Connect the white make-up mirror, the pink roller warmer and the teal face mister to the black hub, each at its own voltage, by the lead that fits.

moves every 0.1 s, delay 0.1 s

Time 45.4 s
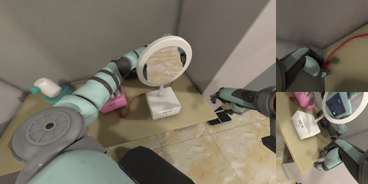C554 R557577286518598510453500588018t512518605i513560605m505537563e619547217 L533607400473594522437500422015t513480604i513441606m505464562e469560329 E535542

hold
Lt500495500i500507500
Lt500496500i501508499
Lt500496500
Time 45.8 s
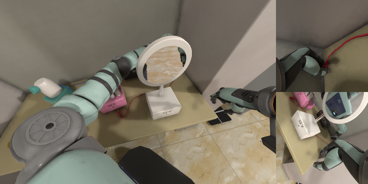C554 R557577286518598510453500588018t512518605i513560605m505537563e618547217 L533607400474594522437501422008t513475605i512445606m505464562e469560329 E535542

Lt500499500i501505499
Lt500495498i501510497m500500499
Lt501489496i502515495m500500497
Lt501485495i503518494
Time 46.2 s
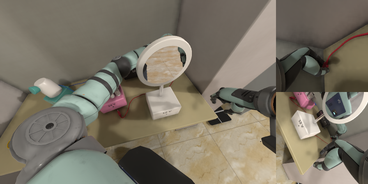C554 R557577286518598510453500588018t512518605i513560605m505537563e619547217 L533607400473594522437500422006t513474604i513447606m505464561e469560329 E535542

Li503516494m500500497
Li503516495m500500497
hold
Lm500500497
hold
